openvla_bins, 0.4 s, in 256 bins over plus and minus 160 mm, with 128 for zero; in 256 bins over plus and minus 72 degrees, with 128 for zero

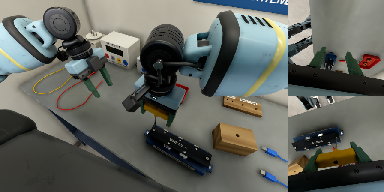R 36 58 387, 1 66 75, -85 -39 36, 75. L -143 -28 452, 28 75 60, 51 -65 56, 54. Base. Camera 484, 0 -65 -76

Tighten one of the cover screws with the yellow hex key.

128 128 128 128 70 59 148 128 128 128 128 128 128 124 128 128 128
